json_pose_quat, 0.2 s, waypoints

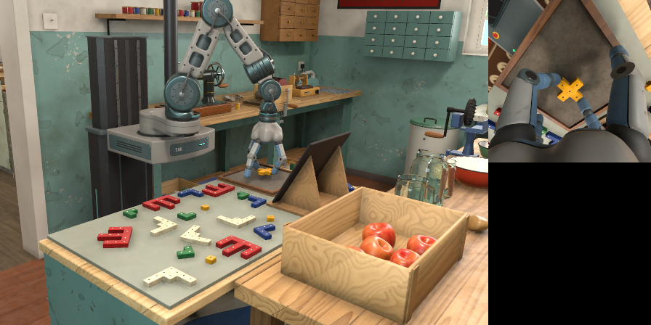R 415 154 54, 0 0 -100, 100 1 0, 51, tips 0 -35 157, 98 0 156, 0 35 157, -97 0 156. Base. Camera 1306 -1052 507, -61 74 -28, 77 64 3
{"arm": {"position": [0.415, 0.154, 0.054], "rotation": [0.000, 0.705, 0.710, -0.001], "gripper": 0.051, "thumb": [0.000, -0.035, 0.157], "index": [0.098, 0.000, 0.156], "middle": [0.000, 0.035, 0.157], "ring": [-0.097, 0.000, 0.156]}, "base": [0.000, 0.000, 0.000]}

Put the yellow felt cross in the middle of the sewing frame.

{"arm": {"position": [0.415, 0.155, 0.052], "rotation": [0.000, 0.706, 0.708, -0.001], "gripper": 0.036, "thumb": [0.000, -0.029, 0.156], "middle": [0.000, 0.026, 0.154], "ring": [-0.098, 0.000, 0.155]}}
